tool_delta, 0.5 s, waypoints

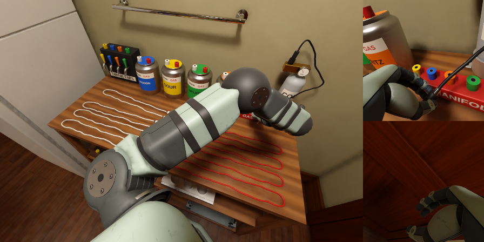R 585 294 -209, -1 100 0, 85 0 -52, 26, tips 13 20 104, 20 58 105, 5 59 105, -8 34 56. L 362 509 442, 48 84 25, 51 -4 -86, 10, tips 12 -29 104, 19 -52 105, 5 -51 105, -8 -35 49. Base. Head 52 50. Camera 582, 0 77 64, 100 0 0

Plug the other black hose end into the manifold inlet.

R489501518503493500501t500500500i500500500m500500500r500500500 L507497481504507498490t503478491i499512496m500511495r500498498 B500500500
